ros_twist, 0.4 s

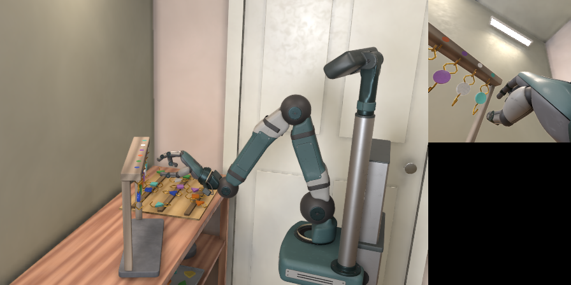R 584 104 230, 93 30 -23, 29 -16 94, 21, tips 16 22 125, 15 73 126, 7 43 74. Base. Camera -97 1491 798, 32 -90 -30, -94 -34 3

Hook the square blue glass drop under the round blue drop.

twist: {linear: {x: 0.125, y: -0.196, z: -0.148}, angular: {x: -0.60, y: 1.06, z: -0.40}}
gripper: {position: 0.021}
thumb: {thumb_x: 0.000, thumb_y: 0.000, thumb_z: 0.000}
index: {index_x: 0.000, index_y: 0.000, index_z: 0.000}
middle: {middle_x: 0.000, middle_y: 0.000, middle_z: 0.000}
cmd_vel: {linear: {x: 0.000, y: 0.000}, angular: {z: 0.000}}
